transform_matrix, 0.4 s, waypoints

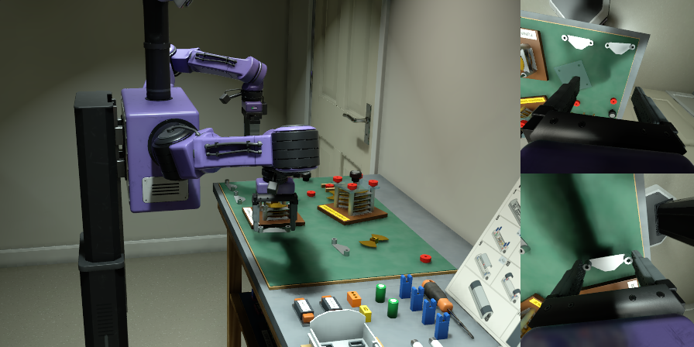R 327 -122 48, 0 0 -100, -99 15 0, 85. L 356 277 176, 0 0 -100, 6 100 0, 94. Base. Camera -81 -1603 673, 23 93 -30, 97 -24 2
right matrix: -0.148 -0.989 0.003 0.327 -0.989 0.148 -0.002 -0.122 0.002 -0.003 -1.000 0.048; gripper: 0.085
left matrix: -0.998 0.055 -0.002 0.356 0.055 0.998 -0.004 0.277 0.002 -0.004 -1.000 0.176; gripper: 0.094
base: 0.000 0.000 0.000

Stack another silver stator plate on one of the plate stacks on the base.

right matrix: -0.069 -0.998 0.002 0.344 -0.998 0.069 -0.002 -0.076 0.002 -0.002 -1.000 0.132; gripper: 0.073
left matrix: -0.998 0.055 -0.002 0.355 0.055 0.998 -0.004 0.278 0.001 -0.004 -1.000 0.176
